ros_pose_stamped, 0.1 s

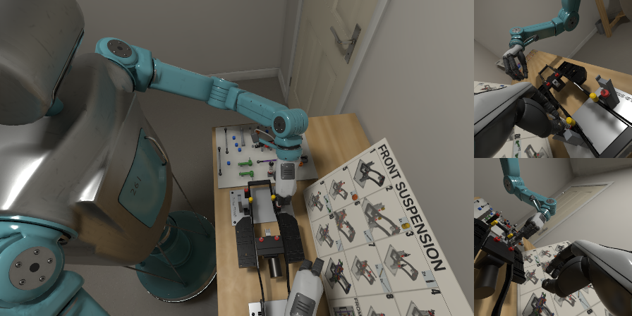R 529 -206 146, 35 44 -82, 29 78 55, 12, tips 15 33 124, 21 60 125, 4 60 125. L 484 -4 94, 0 -4 -100, -3 100 -4, 3, tips 16 -33 125, 16 -59 126, 7 -44 65. Base. Camera 405 -289 732, -6 55 -83, 100 3 -6
right_pose: {position: {x: 0.5287, y: -0.2064, z: 0.1456}, orientation: {x: 0.195, y: 0.935, z: 0.265, w: 0.134}}
right_gripper: {position: 0.0121}
right_thumb: {thumb_x: 0.0148, thumb_y: 0.0328, thumb_z: 0.1243}
right_index: {index_x: 0.0215, index_y: 0.0597, index_z: 0.1251}
right_middle: {middle_x: 0.0041, middle_y: 0.0601, middle_z: 0.1250}
left_pose: {position: {x: 0.4841, y: -0.0039, z: 0.0945}, orientation: {x: 0.013, y: -1.000, z: 0.020, w: 0.000}}
left_gripper: {position: 0.0029}
left_thumb: {thumb_x: 0.0158, thumb_y: -0.0333, thumb_z: 0.1249}
left_index: {index_x: 0.0160, index_y: -0.0585, index_z: 0.1261}
left_middle: {middle_x: 0.0065, middle_y: -0.0439, middle_z: 0.0654}
base: {forward: 0.0000, left: 0.0000, turn_left: 0.000}

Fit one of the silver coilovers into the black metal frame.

right_gripper: {position: 0.0119}
right_thumb: {thumb_x: 0.0150, thumb_y: 0.0329, thumb_z: 0.1238}
right_index: {index_x: 0.0215, index_y: 0.0599, index_z: 0.1252}
right_middle: {middle_x: 0.0041, middle_y: 0.0603, middle_z: 0.1251}
left_pose: {position: {x: 0.4841, y: -0.0039, z: 0.0906}, orientation: {x: 0.013, y: -1.000, z: 0.020, w: 0.001}}
left_gripper: {position: 0.0000}
left_thumb: {thumb_x: 0.0162, thumb_y: -0.0402, thumb_z: 0.1230}
left_index: {index_x: 0.0170, index_y: -0.0517, index_z: 0.1238}
left_middle: {middle_x: 0.0065, middle_y: -0.0439, middle_z: 0.0652}
base: {forward: 0.0001, left: 0.0002, turn_left: 0.000}
